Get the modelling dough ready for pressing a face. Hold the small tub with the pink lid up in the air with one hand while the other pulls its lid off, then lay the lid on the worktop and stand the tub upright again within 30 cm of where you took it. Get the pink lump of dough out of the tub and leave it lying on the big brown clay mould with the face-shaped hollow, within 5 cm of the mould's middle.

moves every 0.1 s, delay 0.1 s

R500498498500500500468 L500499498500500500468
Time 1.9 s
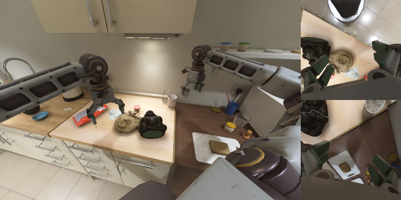C534 R563576387500600499584500554112e625540311 L451580338500600500416500446112e387542263

R498499499 L500499499500499500500
R494499500500501500500 L500500500499498499500
R492500501500502500500 L501501502499498499500
R492500501 L501501502499498499500
R492500501500502500500 L501501501499497499500
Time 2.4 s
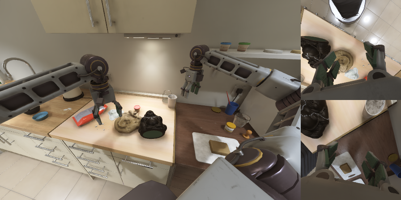C534 R560576389500600499585501553080e624545315 L452581339501600498417500444080e388543264

R492500501 L501500501499497499500
R493501500500502500500e491532516 L501500501500497500500
R493500501500502500500e491520512 L501501501500498500500e504499503
R491499501501503500500e489516513 L501501502499497499500e505503504
R485500503501503500500e485521518 L501503503498495498500
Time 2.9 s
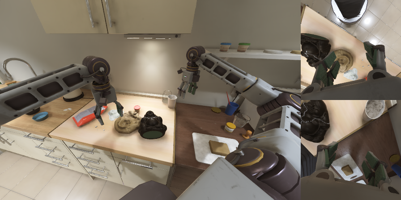C534 R556577390499600499587501549080e619557322 L453582341502600497420500439080e389544265

R481502506500504500500e482520520 L501503505498494498500
R480502507500504500500e482511519 L501503506498494498500
R481502506500504500500e484506516 L501503506498494498500
R480501506500505500500e483505516 L502504505497494497500
R470504510501507500500e475507522 L502506508496491496500
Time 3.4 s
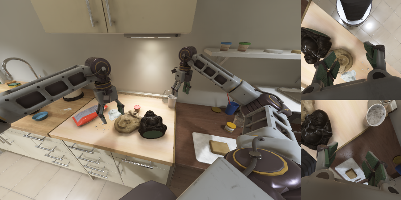C534 R546579394500600499591501542080e611562330 L454585345507599492428500431080e392545268

R457508516501510500500e467506527 L501510514495487494500
R449511520501512500500e461503529 L500512517495484493500
R448512521501513500500e460497527 L499511518495484492500
R449513519501513500500e462493523 L498510517495484491500
R451514518501513500500 L498511515495484491500
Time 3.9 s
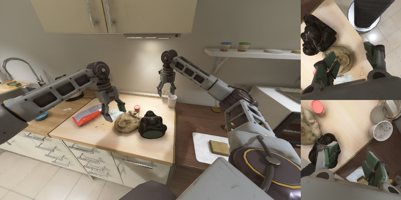C534 R521585405501600499598500522080e593562343 L454591354523596486449499414080e397551271

R452515518501514501500 L497510515496484491500
R451518517501515501500 L497510515497485490500
R451520517501515500500 L496510516497485490500
R451522515502516500500 L496509516498485490500
R452524513502517501500 L495508515498485489500
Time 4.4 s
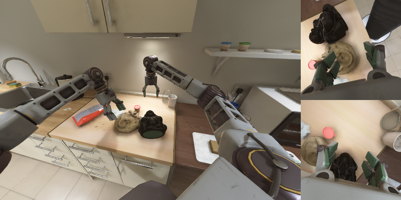C534 R495595414501600500600499495080e569564351 L452596363543589488475500403080e400557273

R454525510501518501500 L494508514499485489500
R457525506501519501500 L494507514499485489500
R462524502501518501500 L495507514500485488500
R472520498501515501500 L495507514500485488500
R481515495501512501500 L494506514501485488500
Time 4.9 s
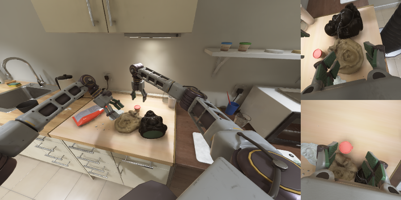C534 R474607418501600500593499464080e550567353 L450601372563578501502500400080e398565271

R490508495501508501500 L495506513502486488500
L495505512503486488500
L495505512503486488500
L495505512503486488500
L495505512504486488500
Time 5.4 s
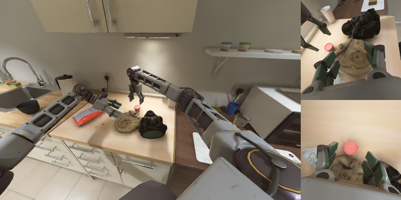C534 R472610417500600501591500458080e549568353 L447605380575562521528500404080e394575267

L496503511505486488500
L496502509505488489500
L497501507504490491500
L498500503503494495500
hold
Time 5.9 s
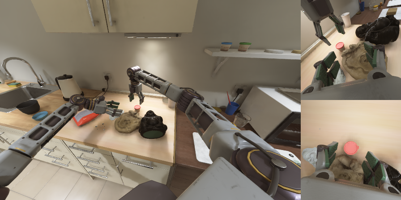C534 R472610417500600501591500458080e549568353 L446607385579547540546500411080e391584261

hold
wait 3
R499497497 L500498497
R499496496 L500497496
hold
hold
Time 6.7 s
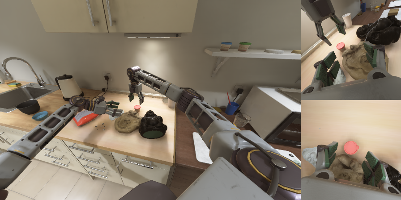C534 R472609417500600501591500458080e549568353 L446606385579547540546500411080e390584260

hold
R500512499500500499497
R500525500500499499497
R500530499
R500524499
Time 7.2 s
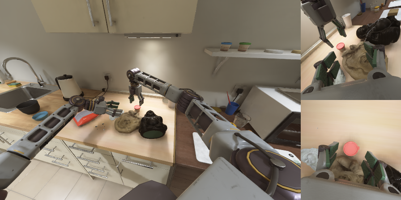C534 R472616417501600500591499458077e549571352 L446606385579547540546500411080e390584260

R500518498
R500512498
R500505498
hold
hold
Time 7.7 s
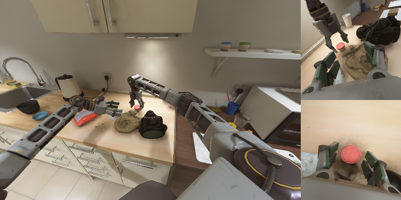C534 R472624417501600500591500459077e549574352 L446606385579547540546500411080e390584260

R500498498500500500460
R500498498500500500460
R500498498500500500460
R500498498500500500460
R500498498500500500490
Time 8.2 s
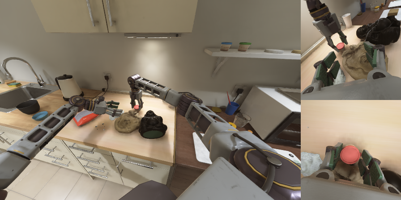C534 R472624417501600500591499459057e549574352 L446606385579547540546500411080e390584260

R500497498500500500490
R500497498501500500490
hold
hold
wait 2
R500492498 L499499501502497497500
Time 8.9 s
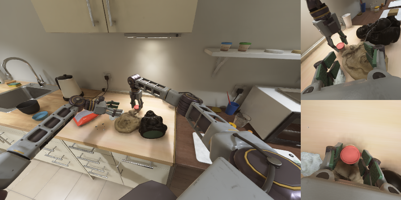C534 R472624417501600501591500459057e549574352 L446606385579547540546500411080e390584260

R499484498 L499500505503493494500
R498475498 L498502507505490491500
R497470497 L498500508507488490500
R495465495 L499501508508487490500
R492463494500499500500 L500500508508487490500
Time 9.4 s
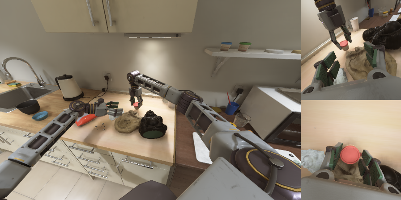C534 R471614417501600501591500459057e548569352 L445607389576533556559500419080e390594255

R487463493 L500500508509488490500
R483466491499499500500 L500500507510488490500
R479472489 L501499506510488490500
R478479488500498500500 L501499506509488491500
R480486489 L502498504508490493500
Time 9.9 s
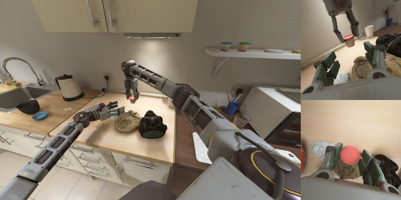C534 R463598413500600500592500460057e540562352 L445608393566509575575500434080e395607249

R484492490 L503498502506493495500
R491496493501499500500 L502498500504496498500
L500498499
hold
hold
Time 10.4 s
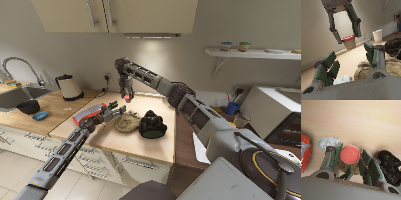C534 R457595410501600501593500462057e537561352 L446608395559500581581500441080e399612248

L507500507500500499497
L514501515500500499497
R500498499 L519500520
L519499520
L518498518500500500500
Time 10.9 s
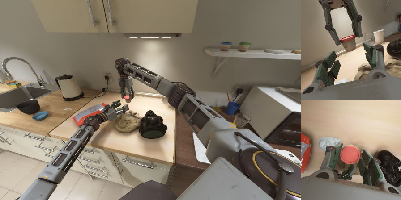C534 R457595411501600501593500462057e537561352 L452609402559500581581500441077e407610256

L514499515
L510498511
L507498507
L504498503
hold
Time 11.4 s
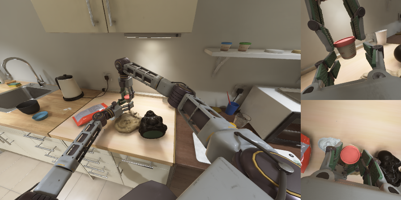C534 R457595410501600501593500462057e537561352 L458609409559500580580500441077e414607262

hold
L499498497500500500460
L499498497500500500460
L499498498500500500460
L500497498500500500460
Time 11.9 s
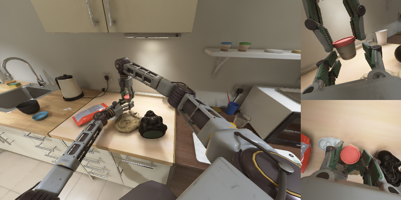C534 R457595411501600501593500462057e537561352 L458609409559500581581499441057e414607262

L501497498500500500460
L502497497500500500490
L502497497500501500490
L502497497500501500490
hold
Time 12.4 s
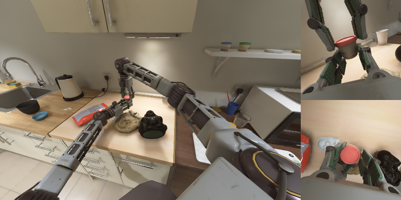C534 R457595410501600500593499462057e537561352 L457609410559500581581499441041e414607262

hold
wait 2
R499494498
R499491498
R498488498
R498488498
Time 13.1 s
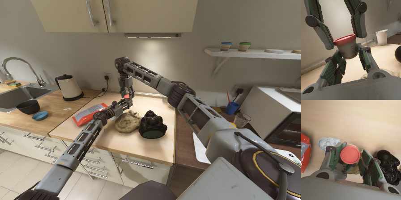C534 R457593410500600501593500462057e536560352 L458609409559500580580499441041e414607262

R500490498
R500492498
R500494498
hold
hold
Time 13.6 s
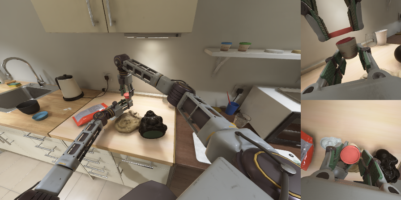C534 R457590410501600501593500462057e536558352 L458609409560500580580499440041e414607262

hold
hold
hold
hold
hold
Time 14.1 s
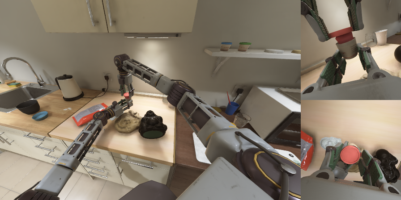C534 R457590410501600501593500462057e536558352 L458609409560500580580499440041e414607262

hold
hold
hold
hold
hold
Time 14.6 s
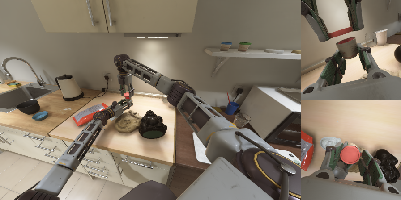C534 R457590410501600501593500462057e536558352 L458609409560500580580499440041e414607262

hold
R509495506500499500500
R519492515500498500500
R529494523500497500500
R534501527500495500500
R536511529500495500500
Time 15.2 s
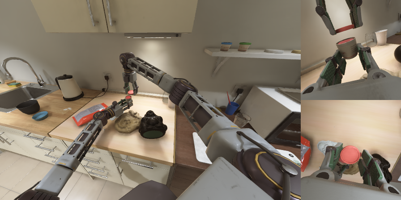C534 R468589420500600500594500467057e539556353 L458609410560500580580499440041e414607262

R535521528500494500500
R532531526501494500500
R528538522501495500500
R523543518501495499500
R519545514501495500500
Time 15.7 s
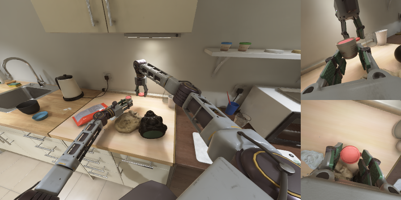C534 R483607434500600500597500476057e543561353 L458609409560500580580499440041e414607262

R514545510500495500500
R511542506500496500500
R506535502501497500500
R503528499501498500500
R501520498
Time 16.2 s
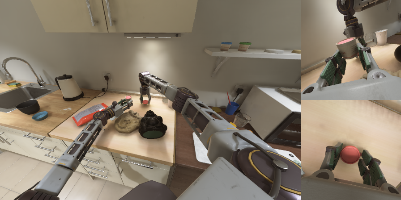C534 R488628438500600500599500483057e542569352 L458609409560500580580499440041e414607262

R500513497500499500517
R500505497
hold
R500498497501500500500
hold
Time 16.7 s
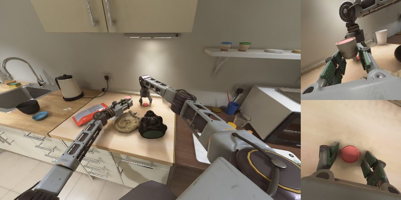C534 R488633439500600500599500484074e541570352 L458609409560500580580499440041e414607262

R501498497
hold
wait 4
R500497496
hold
hold
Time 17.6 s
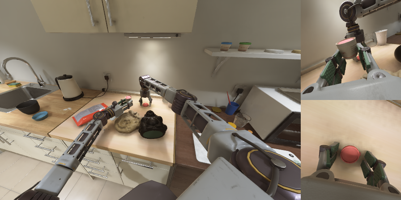C534 R488632439500600500599500484074e542570352 L458609409560500580580499440041e414607262

hold
R500485496
R499471496
R497459495500501500500e493488500
R495453492500503500500
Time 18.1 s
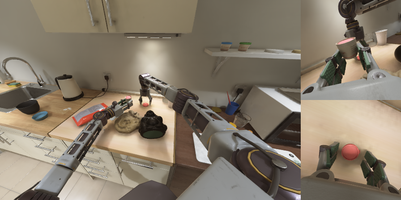C534 R488625438500600501599500484074e543567352 L458609409560500580580499440041e414607262

R491450489500504500500
R487447486501504500500
R482448482500503500500
R478450479500504500500
R473455475500505500500
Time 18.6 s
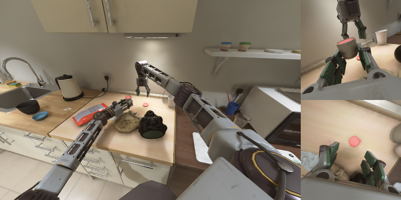C534 R482599432500600501597500477074e543559353 L458609409560500580580499440041e414607262

R469461471500505499500
R465471468500505499500
R462481466501506500500
R465498468501507500500
R471512472500506500500
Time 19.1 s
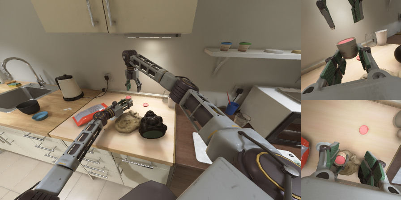C534 R464584417501600503594500467074e537555352 L458609409560500580580499440041e414607262

R481522480500504500500
R489523488500502500500
R495520494
R498513496
hold
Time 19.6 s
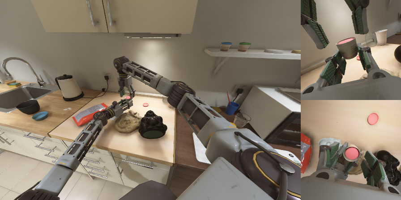C534 R457595410502600503593499462074e536561352 L458609409560500580580499440041e414607262

R500500498
hold
R500498498500500500460
R500498498500500500460
R500498498500500500460
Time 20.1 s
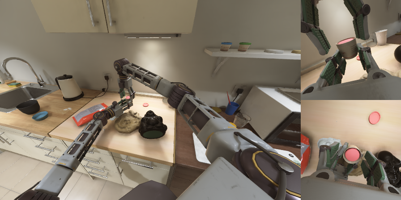C534 R456596410502600503593499462068e537561352 L458609409560500580580499440041e414607262

R500498498500500500460
R499498498501500500460
R499498498501500501490 L501497497501500501500
R499498498500500501490
R499498499500500500490
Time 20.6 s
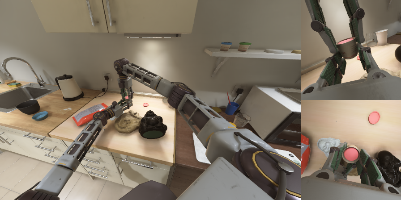C534 R457596410502600503593500462045e537561352 L457609410559500581581499441041e414607262

hold
hold
hold
hold
L502497497501500500532
hold
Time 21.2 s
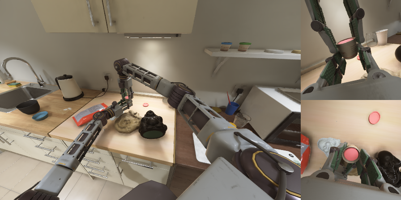C534 R457596410502600503593499462045e537561352 L457609410559500581581499441042e414607262

hold
L499498498500500501500
hold
hold
L493498490
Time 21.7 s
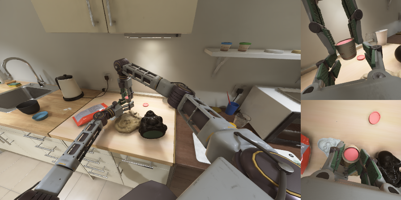C534 R456596410502600503593499462045e536561352 L458609409559500581581499441074e414607262

L482498476
R500498497 L473499464499501501500
L469498459497502503500
R502501503500499500500 L477499468493503506500
R507506514500496500500 L490501487489504509500
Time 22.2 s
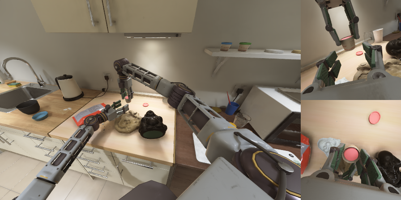C534 R457596410502600503593499462045e537561352 L447610395560505580580500440074e395608248

R511516520500494500500 L502502504486505511500
R511529519500493500500 L508503513486506511500
R509538514501493500500 L507502512487505511500
R506540508501494501500 L503501505490503509500
R503536503501496501500 L498498499493502506500
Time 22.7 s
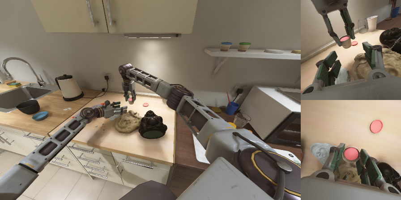C534 R461611419502600502596499473045e536566351 L448612398563534570575500433074e391590258

R501530499501497500500 L498498496497501503500
R500522498501498500500e491514497
R500516498e491510497
R500509499500500500525
hold
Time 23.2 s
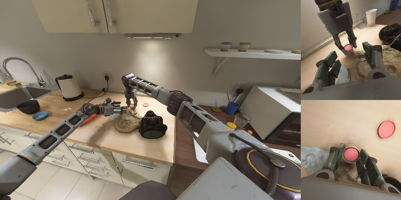C534 R461625420501600503597500477045e536572351 L448612398562539568574500433074e391588260

R501499498
hold
hold
hold
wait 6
R500482499
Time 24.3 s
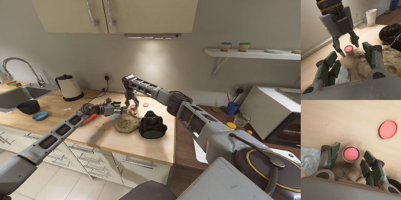C534 R461625421501600503597500476070e536572351 L448613398562539568574500433074e391588260

R502465499
R507454500
R515456501 L500498498500499500500
R526461503 L503499502499496501500
R534468505 L507500507497493503500
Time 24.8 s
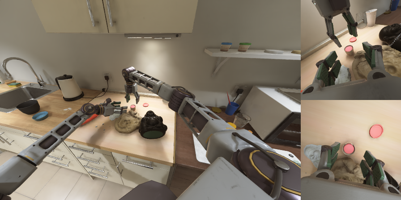C534 R466607422501600503597500477070e541564353 L448613398561539569575499434074e391587260

R537477506 L511498509496490504500e502473513
R535483506 L511495508495489504500e502465515
R529487504 L509494506495489503500e504464514
R519487502 L508493505495489503500e508467514
R513488501 L507493504496489503500e511474514
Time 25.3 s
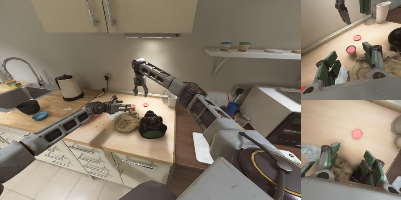C534 R483598425501600503597500477070e552561353 L453612403546548575585499448074e391570266

R508491500 L509496507495488503500e518483515
L512501512494486503500e527493518
R501498498 L514509517494487502500e536505521
L515520523496491501500
L513525524
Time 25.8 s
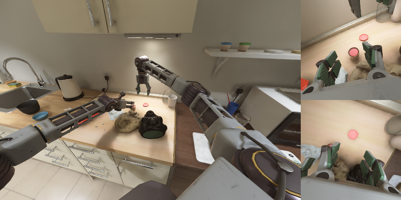C534 R486595426501600503597500477070e554561353 L458614411527557577594500467074e405567275

L510524520
L506519514500499500500
L504515509
L503509504
hold
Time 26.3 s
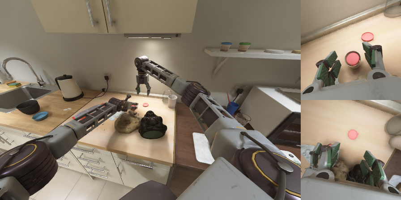C534 R485595426501600503597500477070e554561353 L463625421525558577595500469074e421574280

L500499497
hold
L500498497500500500460
L500498497500500500460
L500498496500500500460
